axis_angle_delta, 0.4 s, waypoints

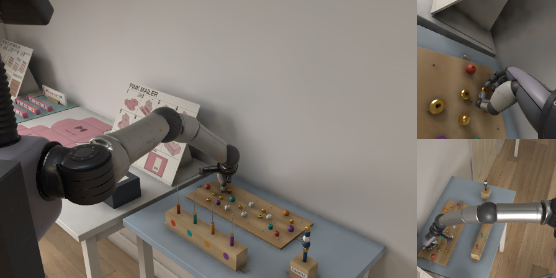R 623 -354 1, 0 0 -100, 98 19 0, 5, tips 14 25 90, 15 49 92, 5 37 60, -8 34 53. Base. Camera -625 -527 764, 90 16 -41, 17 -99 -1

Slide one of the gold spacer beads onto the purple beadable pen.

position: -4.3 -0.9 4.7; rotation: -0.40 -0.91 0.14 0.3; gripper: 0.3; thumb: 0.0 0.2 -0.1; index: 0.0 0.0 0.0; middle: 0.0 0.0 0.0; ring: 0.0 0.0 0.0
base: 0.0 0.0 0.0
